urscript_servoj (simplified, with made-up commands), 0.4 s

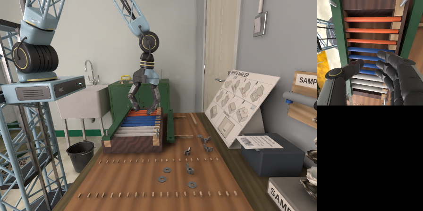R joints 24 30 15 122 -13 38 7, 548 -97 116, -15 2 -99, 98 -9 -15, 33, tips 0 -29 176, 30 27 178, 0 27 178, -30 27 179. Torso joints 566. Camera 595 -820 322, 3 96 -27, 100 -4 -5
servoj([0.4179, 0.5178, 0.2702, 2.1345, -0.2305, 0.6687, 0.1162])
rq_move(200)
set_thumb([0.000, -0.029, 0.176])
set_index([0.030, 0.027, 0.178])
set_middle([0.000, 0.027, 0.178])
set_ring([-0.030, 0.027, 0.179])
set_torso([0.566])

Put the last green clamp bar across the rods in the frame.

servoj([0.3338, 0.7352, 0.2591, 1.7720, -0.2131, 0.9438, 0.1335])
